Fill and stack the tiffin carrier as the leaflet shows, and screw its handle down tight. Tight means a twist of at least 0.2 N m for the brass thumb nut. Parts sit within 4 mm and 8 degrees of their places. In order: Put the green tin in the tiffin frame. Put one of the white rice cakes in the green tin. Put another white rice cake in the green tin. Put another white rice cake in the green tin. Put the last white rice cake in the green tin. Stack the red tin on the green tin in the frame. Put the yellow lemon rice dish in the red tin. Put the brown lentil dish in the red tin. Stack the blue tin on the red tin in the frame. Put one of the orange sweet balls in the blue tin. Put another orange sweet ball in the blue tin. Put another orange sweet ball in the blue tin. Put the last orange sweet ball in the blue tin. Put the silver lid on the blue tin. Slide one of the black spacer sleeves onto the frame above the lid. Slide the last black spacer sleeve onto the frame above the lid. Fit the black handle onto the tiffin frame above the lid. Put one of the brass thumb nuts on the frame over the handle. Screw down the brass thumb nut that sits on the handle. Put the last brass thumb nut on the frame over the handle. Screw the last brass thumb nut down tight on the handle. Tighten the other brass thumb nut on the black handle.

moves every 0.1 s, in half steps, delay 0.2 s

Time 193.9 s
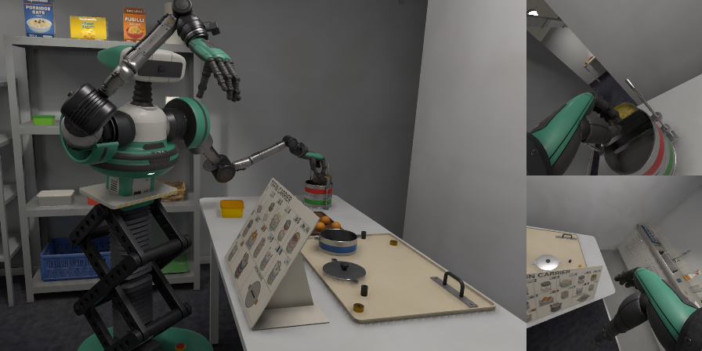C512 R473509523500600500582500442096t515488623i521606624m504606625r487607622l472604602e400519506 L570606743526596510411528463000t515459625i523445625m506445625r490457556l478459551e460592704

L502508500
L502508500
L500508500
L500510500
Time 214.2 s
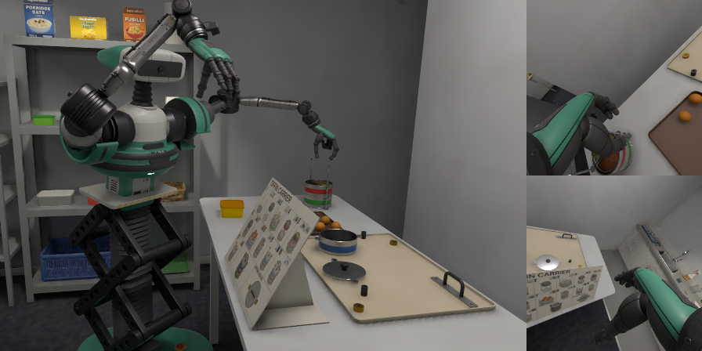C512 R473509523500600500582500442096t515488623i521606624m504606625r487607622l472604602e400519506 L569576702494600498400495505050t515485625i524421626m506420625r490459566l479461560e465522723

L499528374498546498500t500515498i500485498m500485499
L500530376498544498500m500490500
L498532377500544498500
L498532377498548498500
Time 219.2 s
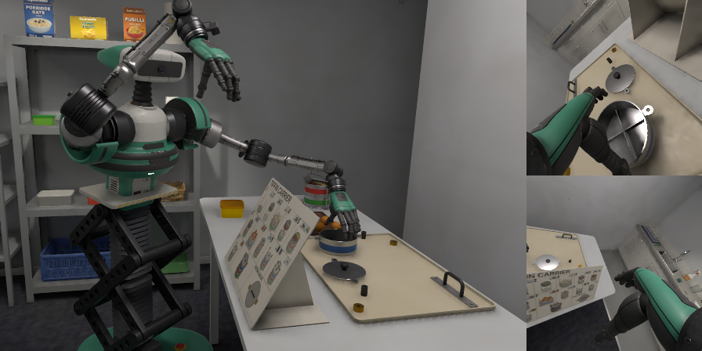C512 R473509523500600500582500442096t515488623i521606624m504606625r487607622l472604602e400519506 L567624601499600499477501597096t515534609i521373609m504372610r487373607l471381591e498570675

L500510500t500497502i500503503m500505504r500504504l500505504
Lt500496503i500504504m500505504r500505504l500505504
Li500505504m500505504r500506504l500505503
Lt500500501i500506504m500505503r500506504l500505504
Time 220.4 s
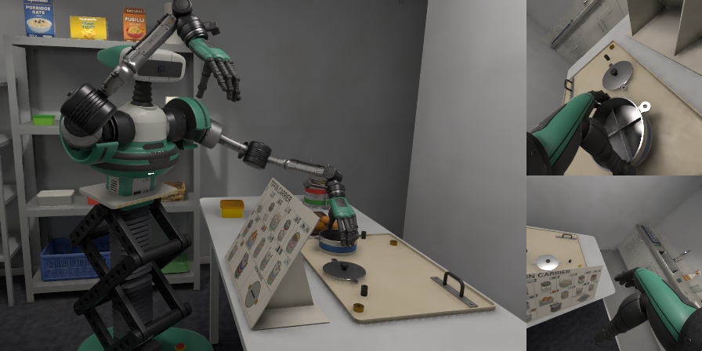C512 R473509523500600500582500442096t515488623i521606624m504606625r487607622l472604602e400519506 L567628601499600499477501597096t516523617i521384618m504383619r487386618l472390599e498572674

L501416506r501506502
L500392514e509460527
L499384531t496480506r502506502e508454535
L500382549e503456540
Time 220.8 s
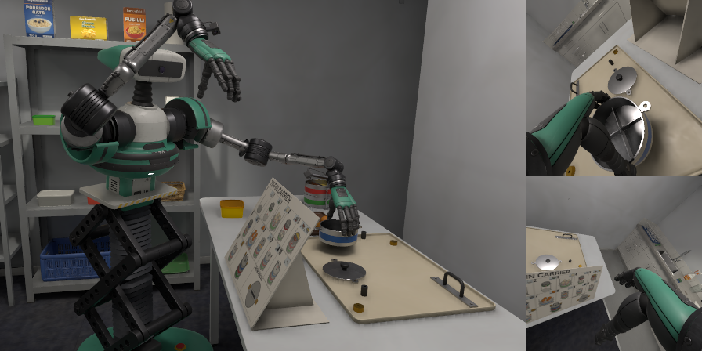C512 R473509523500600500582500442096t515488623i521606624m504606625r487607622l472604602e400519506 L567617602499600499477501597096t517522617i521384618m504384620r487387618l472392600e498569676

L501394567e497460543
L503408577
L501426581500492500500
L501442581500476500500t496480506i499517506
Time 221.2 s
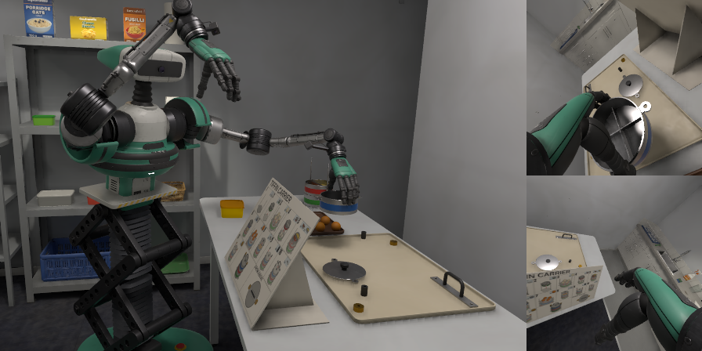C512 R473509523500600500582500443096t515488623i521606624m504606625r487607622l472604602e400519506 L568593613499600499477501597096t516523617i521384618m504384620r487387618l472392600e499560685

L500454583500460502500
L500458587500448502500
L500462597500442502500t496481506m501511503r502507502
L500464609500440500500
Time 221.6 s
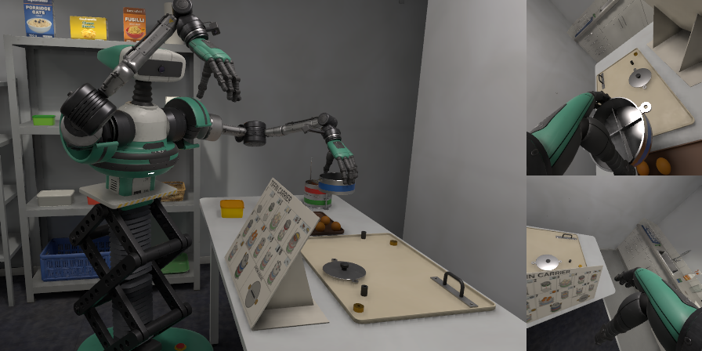C512 R473509523500600500582500443096t515488623i521606624m504606625r487607622l472604602e400519506 L568582631499600498457501590096t515523617i521385618m504384620r487387618l472392600e494553698

L499468618500442500500
L500472624500446502500
L501478628502450502500
L501482630502452500500t497482505i498517505m500511502e441446536
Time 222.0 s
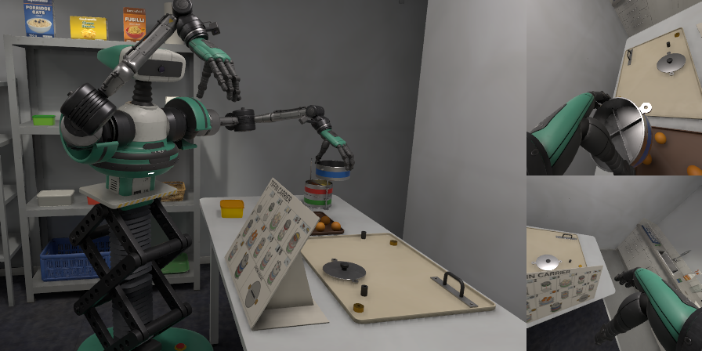C512 R473509523500600500582500443096t515488623i521606624m504606625r487607622l472604602e400519506 L569575654499600498423501564096t515524617i521385619m504385620r487387618l472392600e482541714

L501482630500452500500e446454527
L501482628500450500500
L501486626502446502500
L502486623502444500500
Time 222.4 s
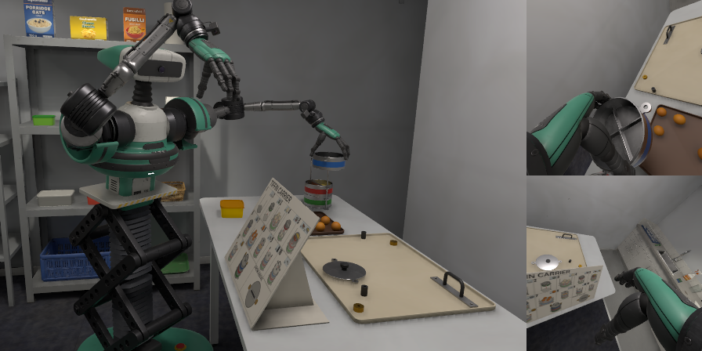C512 R473509523500600500582500442096t515488623i521606624m504606625r487607622l472604602e400519506 L570571685499600498404500527096t515523617i521385618m504384620r487387618l472392600e467526723

L501490613502442500500
L501492601502440500500t497484505i498518506r502508503
L501494591502444502500
L500496585502454502500
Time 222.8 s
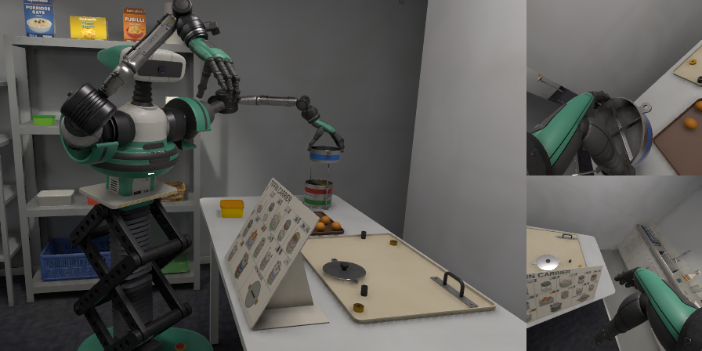C512 R473509523500600500582500442096t515488623i521606624m504606625r487607622l472604602e400519506 L571570708500600498401500490096t515523617i521385618m504384620r487387618l472392600e463522724

L500502585502470500500
L501506591t497485505r502509503
L500516587500498500500
L500524573
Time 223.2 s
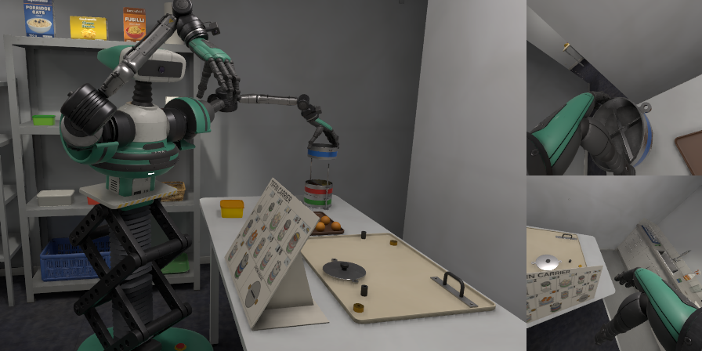C512 R473509523500600500582500442096t515488623i521606624m504606625r487607622l472604602e400519506 L571570727500600498408499462096t515524617i521385619m504385620r487387619l472392600e463520724

L500532547
L500534522
L499524506
hold
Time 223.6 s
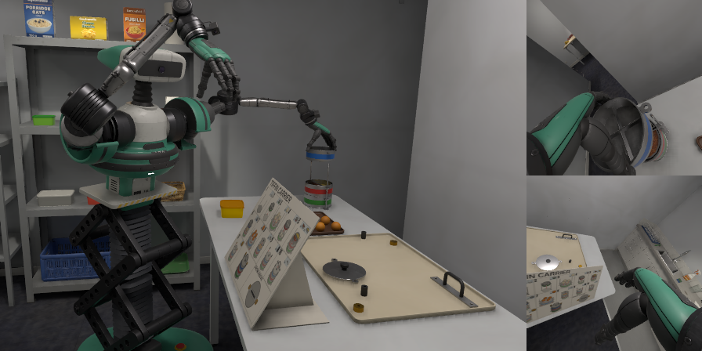C512 R473509523500600500582500443096t515488623i521606624m504606625r487607622l472604602e400519506 L571576740500600498408499462096t515524617i521385619m504385620r487388619l472392600e464523724

hold
hold
L500516500502498498500t497484505i498518505r502510503
L500532500
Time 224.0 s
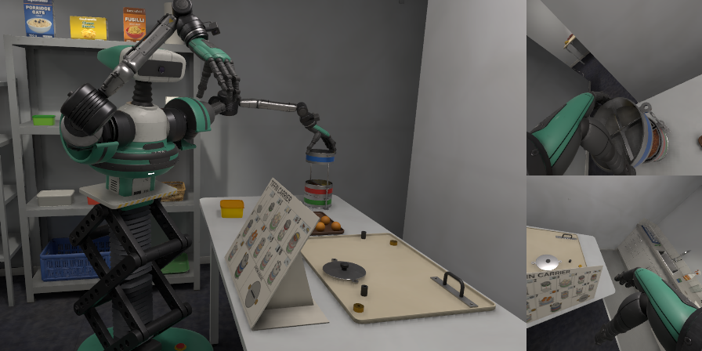C512 R473509523500600500582500442096t515488623i521606624m504606625r487607622l472604602e400519506 L571578740500600498408499462096t515524617i521385619m504385620r487388619l472392600e464523724

L500534500
L498524500
L498516498
L498512498
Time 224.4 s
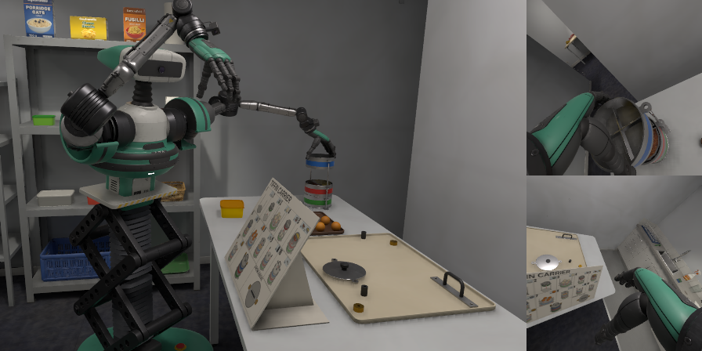C512 R473509523500600500582500442096t515488623i521606624m504606625r487607622l472604602e400519506 L572585741501600499408500461096t516524617i521386619m504385620r487388619l472392600e464524724

L500510500
L500508500
L500504500
hold
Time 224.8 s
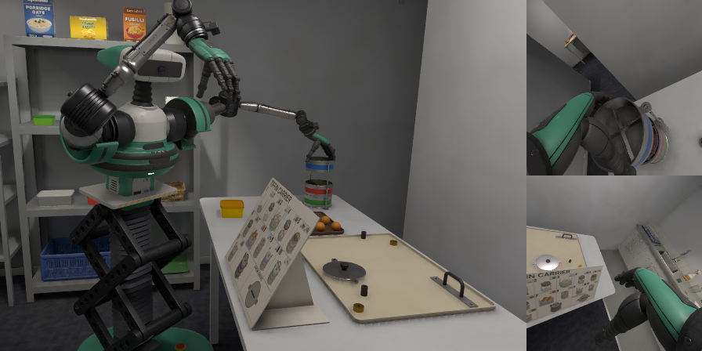C512 R473509523500600500582500442096t515488623i521606624m504606625r487607622l472604602e400519506 L571588741501600499408500461096t516524617i521386619m504385620r487388619l472392600e464525724

hold
Lt496484505i498519506
L498502498
L498524498
L500548500
L500554500
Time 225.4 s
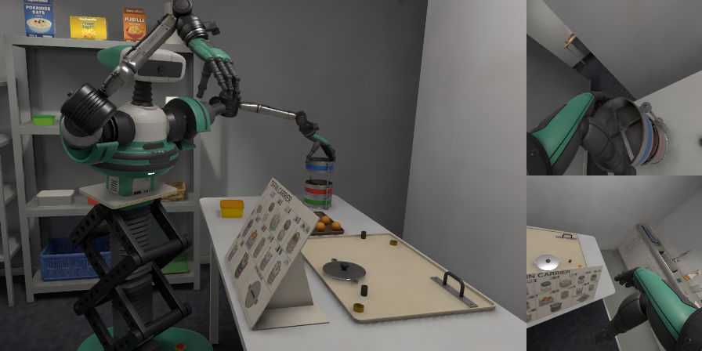C512 R473509523500600500582500442096t515488623i521606624m504606625r487607622l472604602e400519506 L571589740501600499408500461096t516524617i521386619m504385620r487388619l472392600e465525724

L500546500
L498532500
L498522500t498486505i499515505m501508502r502508502
L498508500t498496502i500505502m500503501r501503501
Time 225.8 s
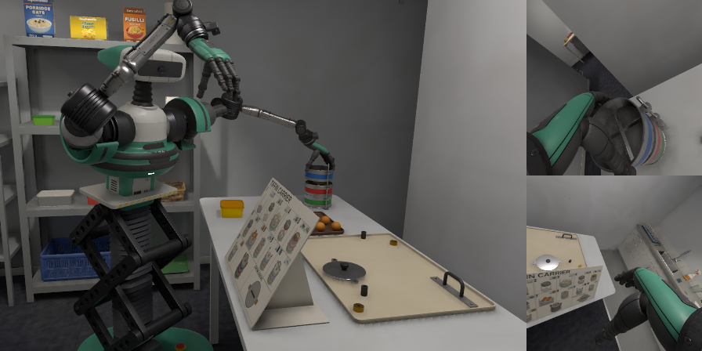C512 R473509523500600500582500443096t515488623i521606624m504606625r487607622l472604602e400519506 L571599740501600499408500461096t516524617i521386619m504385620r487388619l472392600e466527724

Lt500501500i500499500m500499500r500499500
Lt499501499i500499499m500499499r500498499l500498499
L500496500t500501499i499499499m500498498r500498499l500497498
Lt502502498i499498498m500498498r500498498l500497498
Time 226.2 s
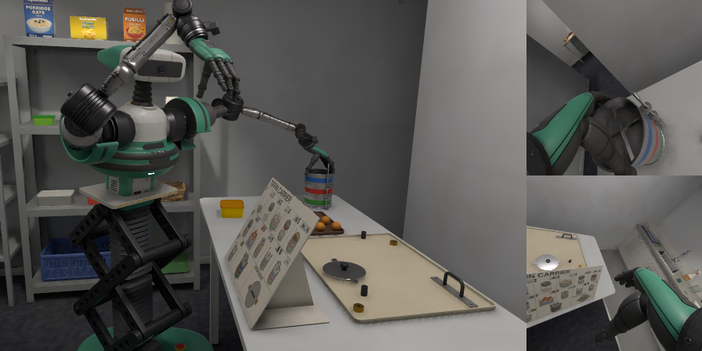C512 R473509523500600500582500442096t515488623i521606624m504606625r487607622l472604602e400519506 L571602740501600499408500461096t517526616i521383618m504384620r487387619l471392600e467528723

Lt500504496i500495496m500495496r500494495l500494495
Lt498508492i500490492m500490492r500490492l500491492
Lt498505495i500492494r501491493
Lt498502497r500492494l499494494
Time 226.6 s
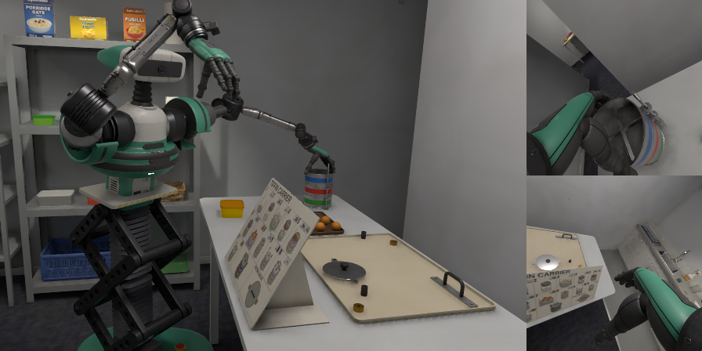C512 R473509523500600500582500442096t515488623i521606624m504606625r487607622l472604602e400519506 L571602740501600499408500461096t518529614i521381616m504381618r487384616l471388597e467528723

L500496500r500495496l499496495
L500476500
L500452500
L498436500t500499501
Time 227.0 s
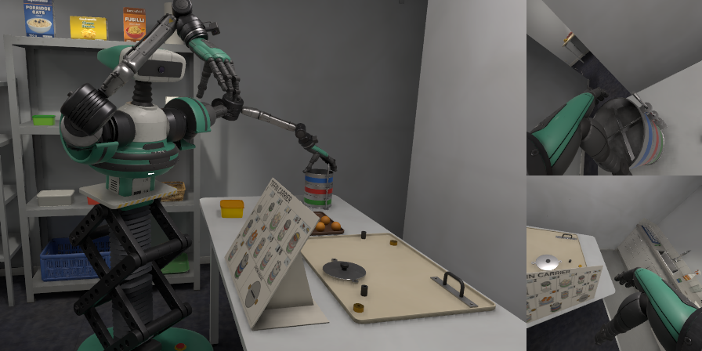C512 R473509523500600500582500442096t515488623i521606624m504606625r487607622l472604602e400519506 L571602740501600499408500461096t515534608i521373610m504373611r487373608l471379588e467528723

L498432498
L500438500
L500448500
L500460500
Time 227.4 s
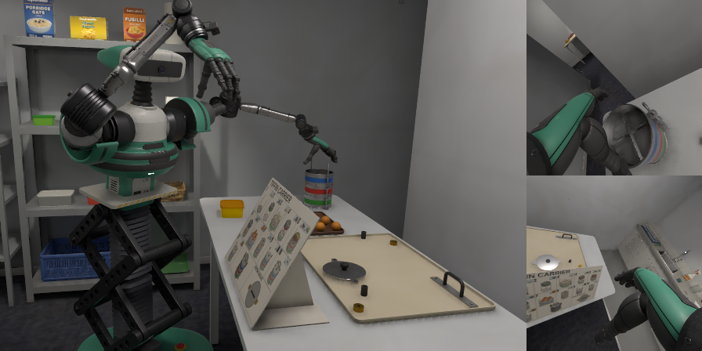C512 R473509523500600500582500442096t515488623i521606624m504606625r487607622l472604602e400519506 L571590740501600499408501461096t515534609i521373610m504372611r487372607l471380589e465525724

L500470500
L500482500
hold
hold
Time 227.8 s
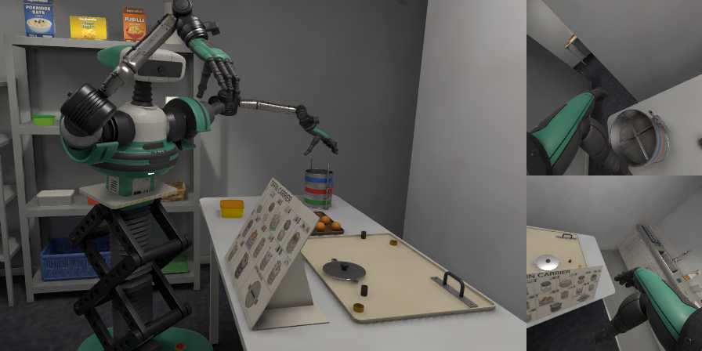C512 R473509523500600500582500442096t515488623i521606624m504606625r487607622l472604602e400519506 L571581740501600499408500461096t515533609i521373610m504372611r487372607l471380589e464523724

hold
Li500501500m500501501
Lt500496504i498505505m499519506r500509505l499498498
Lt503490509i496513510m500557499r500545508l501519513
Lt500483512i495520513m501571478r501578485l505559513
Lt500484509m502557459r502571462l508577485
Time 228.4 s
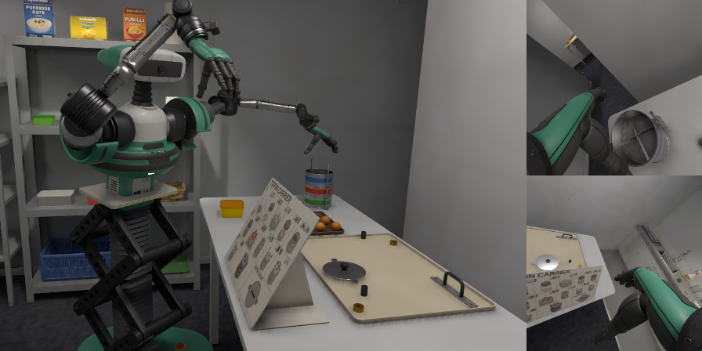C512 R473509523500600500582500442096t515488623i521606624m504606625r487607622l472604602e400519506 L571580740501600499408500461096t515532610i520375611m504378613r487374608l471379589e464523724

Lt501489505r506537454l507555459
Lt500495502r503509474l505521460
Lm501502495r500501490l501503484
Lr500500497l501500494
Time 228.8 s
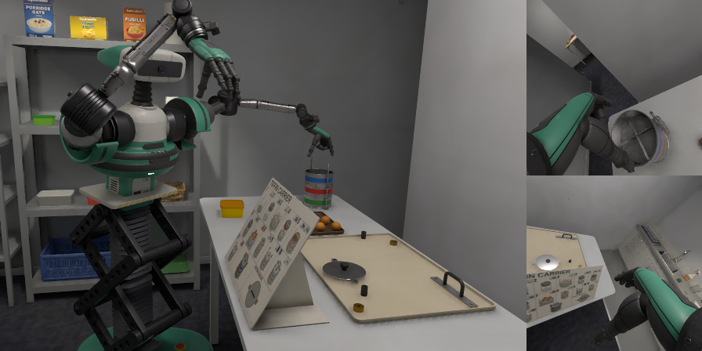C512 R473509523500600500582500442096t515488623i521606624m504606625r487607622l472604602e400519506 L571580740501600499408500461074t516513623i515394624m505455577r490459572l478461571e464523724

hold
L499486492
L500464478
L498466450502498500500t500494502i500510502
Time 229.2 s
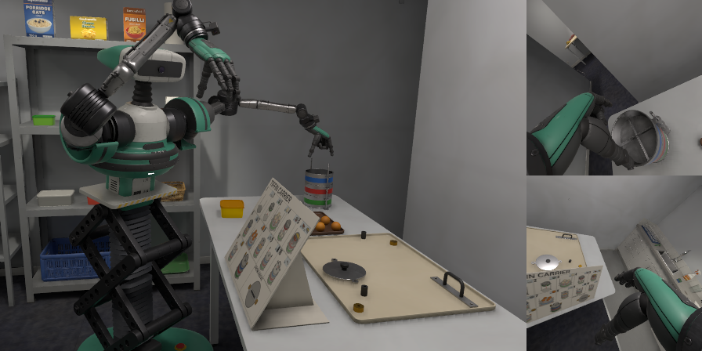C512 R473509523500600500582500442096t515488623i521606624m504606625r487607622l472604602e400519506 L571580740501600499408500461072t516513623i515395624m506456575r490460567l479461560e464523724

L498492415504492499500t500489502i500516502
L498522391507484503500t500488501i500515501
L497542383507476507500t500489500i500511500
L497556383507474507500t499491499i499510499
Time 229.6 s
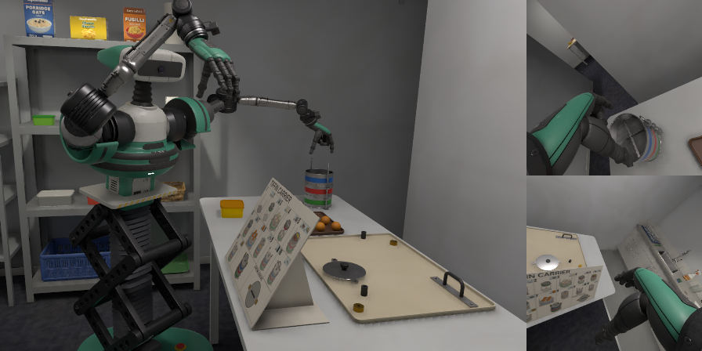C512 R473509523500600500582500442096t515488623i521606624m504606625r487607622l472604602e400519506 L571575730501600500409501459062t516507625i515405626m506456575r490460566l479461560e463520724

L499564385507476507500t499489500i499504500
L498566389507478505500t500494500
L498570391507478505500t500493500i501508500m500500499r500500499l500500499
L498572393507476507500t500499500i500502500m500500499l500500499
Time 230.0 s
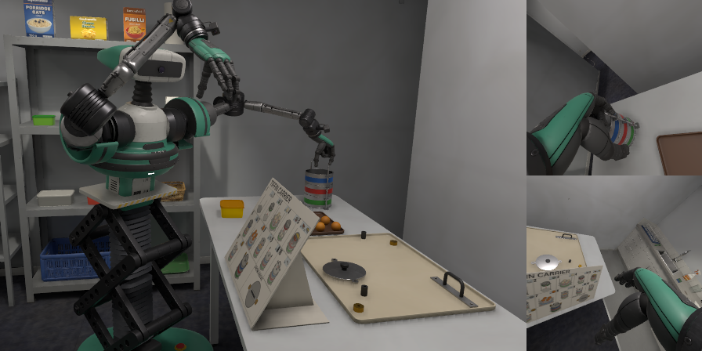C512 R473509523500600500582500442096t515488623i521606624m504606625r487607622l472604602e400519506 L570586705496600506418500443041t515493624i515418625m506456575r490460566l479461560e472526720

L497576395508474509500t500498500i501502500e565634428
L498576403506478509500t500499500i500498500m500500501l500500501
L498572413i500499500
L497572432502498502500t500499500r500500501
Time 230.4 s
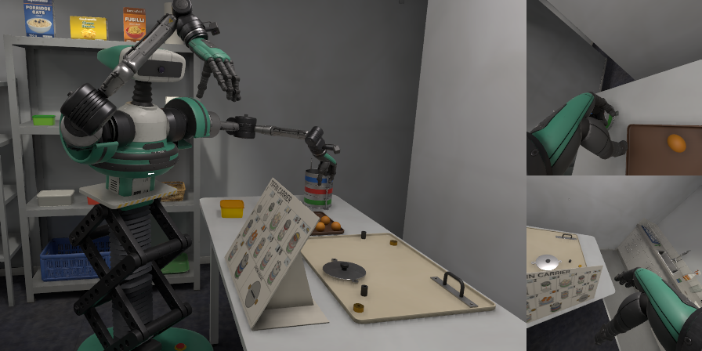C512 R473509523500600500582500443096t515488623i521606624m504606625r487607622l472604602e400519506 L568603680488599510431499428035t515488625i515421626m506456574r490460566l479461559e488556706

L496566454
L497556472
L498546488
L499530496
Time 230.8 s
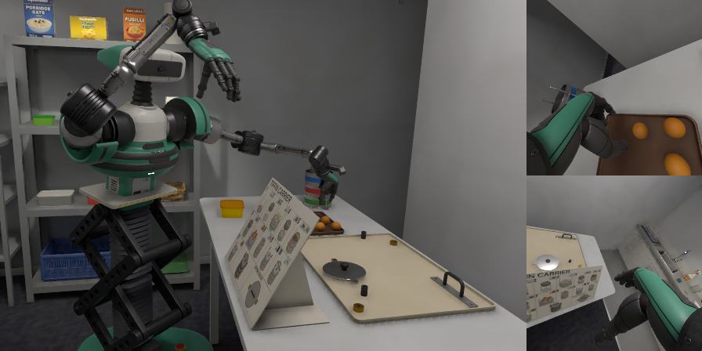C512 R473509523500600500582500442096t515488623i521606624m504606625r487607622l472604602e400519506 L568616668487598511433499426034t515487624i515420626m506456575r490460566l479461560e490564698

L500514500
L500502500
hold
hold
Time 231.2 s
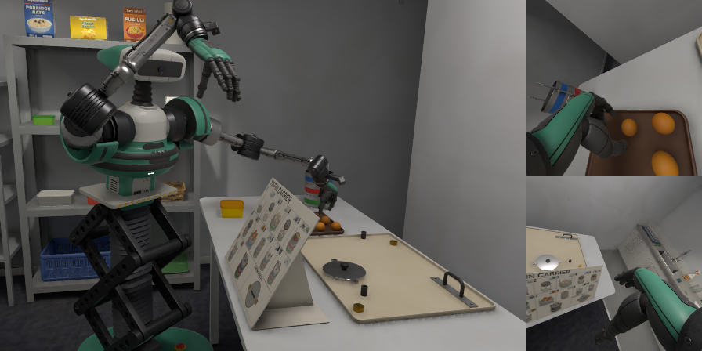C512 R473509523500600500582500442096t515488623i521606624m504606625r487607622l472604602e400519506 L568624666487598511433499426034t515487625i515420626m506456575r490460566l479461560e490567696

L500520500
L500538500t500497500i500503500
L500542500t500495500i500505500
L500532502t500495500i500505500
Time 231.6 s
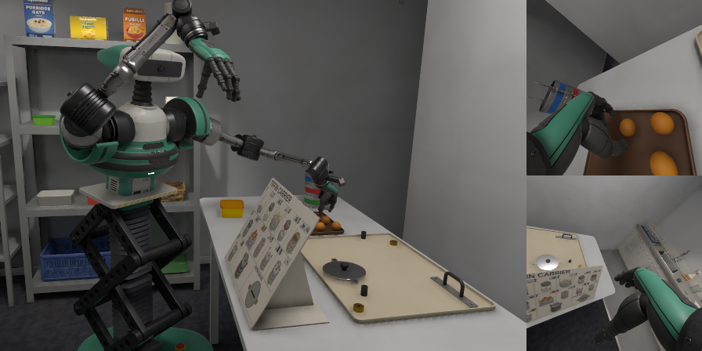C512 R473509523500600500582500442096t515488623i521606624m504606625r487607622l472604602e400519506 L568626666487598511432499426034t515487625i515420626m506456575r490460566l479461560e490567696

L498520500t500496500i500506500
L498512500t500496500i500506500
Lt500496500i500506500
Lt500496500i500506500
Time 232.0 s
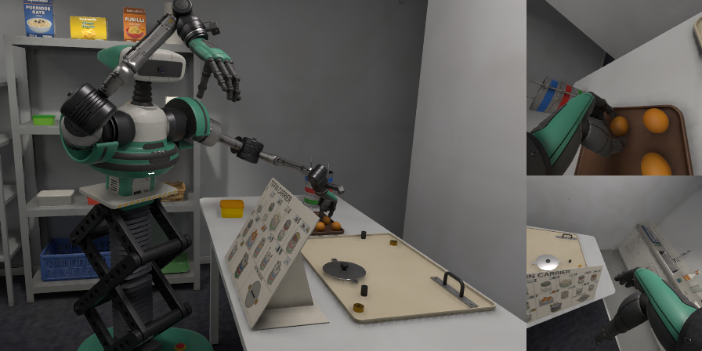C512 R473509523500600500582500442096t515488623i521606624m504606625r487607622l472604602e400519506 L568633666487598511432499426024t515481625i515428626m506456575r490460566l479461560e490570695

Lt500495500i500501500
Lt500497499i500504499m500500499r500500499l500500499
Lt500495499i500506499m500500497r500500497l500500497
Lt500494499i501508498
Lm500500497r500500497l501500497
Lm500500497r500500497
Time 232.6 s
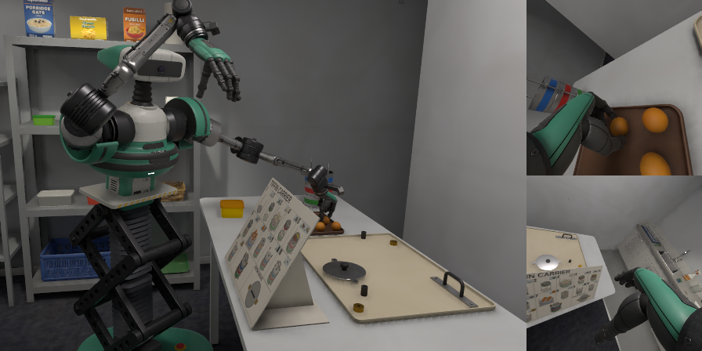C512 R473509523500600500582500442096t515488623i521606624m504606625r487607622l472604602e400519506 L567633666487599511432499426020t515478624i515431626m506456573r491460564l479461558e490570695

Lt501493499m500500497l500499498
Lm500500497r499499498l500499498
Lm500500497
Lr500499498l500499499
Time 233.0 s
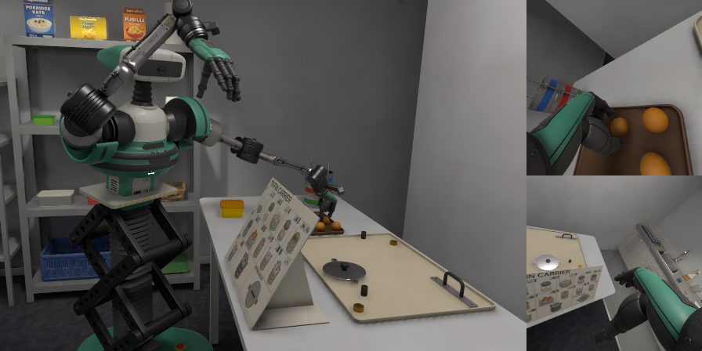C512 R473509523500600500582500442096t515488623i521606624m504606625r487607622l472604602e400519506 L567633666487598511432499426020t515479625i515432625m507456569r491460561l479460555e490570695

L500494502
L501472506
L500444514
L496426539
